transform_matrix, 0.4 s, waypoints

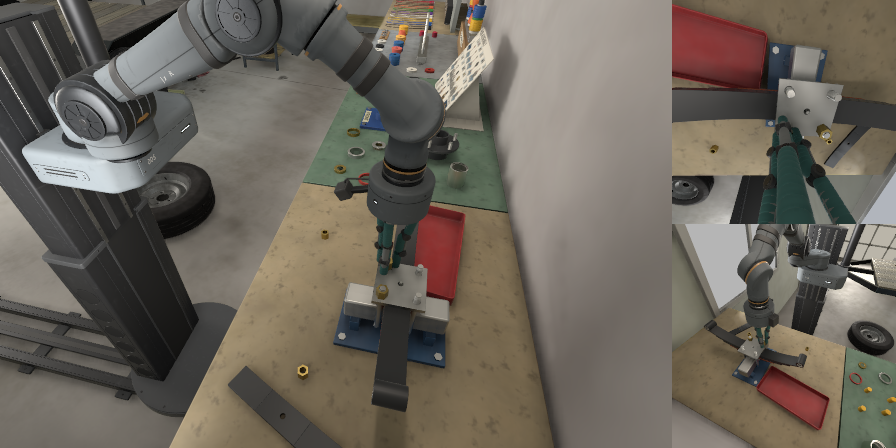R 641 -79 160, -1 0 -100, 74 -67 0, 18. Base. Camera 633 -539 669, -14 72 -68, 98 21 2
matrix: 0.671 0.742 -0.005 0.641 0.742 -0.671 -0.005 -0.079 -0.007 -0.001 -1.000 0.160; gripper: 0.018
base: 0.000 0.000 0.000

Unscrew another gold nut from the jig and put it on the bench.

matrix: -0.158 0.987 -0.005 0.641 0.987 0.158 -0.008 -0.079 -0.007 -0.007 -1.000 0.160; gripper: 0.014
